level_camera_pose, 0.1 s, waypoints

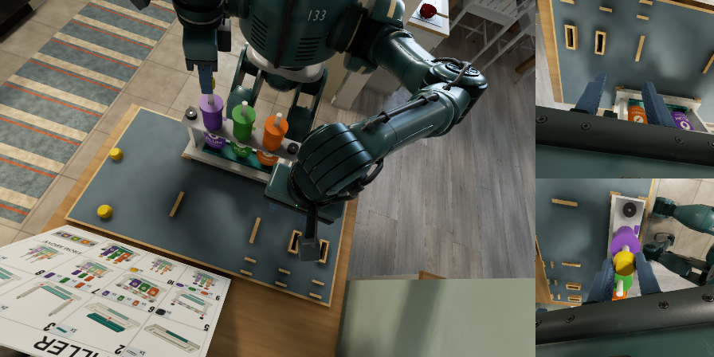R -65 367 357, 0 100 0, -9 0 100, 29. L 102 426 119, 0 100 0, -94 0 34, 50. Base. Camera 1416, 13 91 39, 99 -14 0
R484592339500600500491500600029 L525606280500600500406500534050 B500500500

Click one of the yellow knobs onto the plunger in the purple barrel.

R485592340500600500492500600000
